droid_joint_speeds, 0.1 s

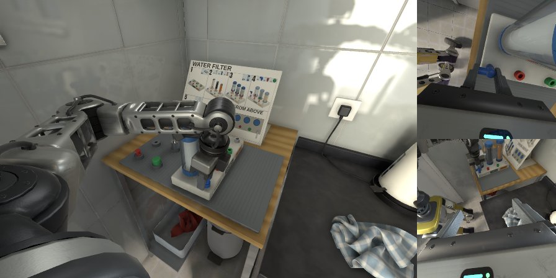R joints 60 60 -24 108 -56 90 -40, 385 -193 1177, 5 80 -59, 100 0 8, 110. L joints 66 63 -69 122 -103 104 159, 355 282 934, -4 17 -98, 98 22 0, 34. Torso joints 419. Base. Head 41 35. Camera 105 56 1309, 62 53 -58, 65 -76 0

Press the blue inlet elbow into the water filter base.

[-0.03, 0.04, 0.04, 0.03, 0.03, -0.01, -0.01, 0.00, 0.11, 0.01, 0.09, 0.07, 0.14, 0.14, 0.05, 1.00, -0.001, 0.000, 0.000, 0.00, 0.00, 0.00]
